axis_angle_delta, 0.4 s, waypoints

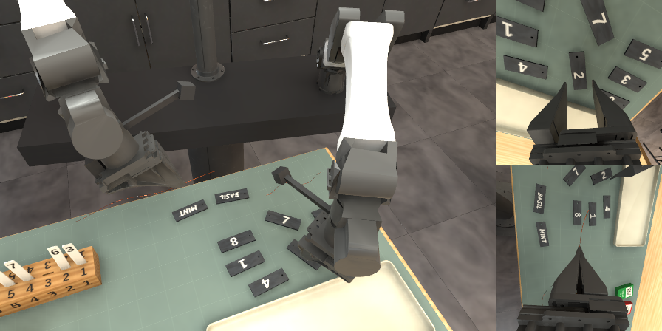R 406 -75 171, 20 37 -91, 95 15 27, 0. L 487 141 41, -2 -1 -100, -65 76 0, 39. Camera 812 -21 666, -65 10 -76, 15 99 0

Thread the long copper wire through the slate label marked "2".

right position: 0.0 -0.1 -0.9; rotation: 0.86 -0.34 -0.37 10.5
left position: 0.0 0.0 0.0; rotation: -0.87 0.46 0.20 0.2
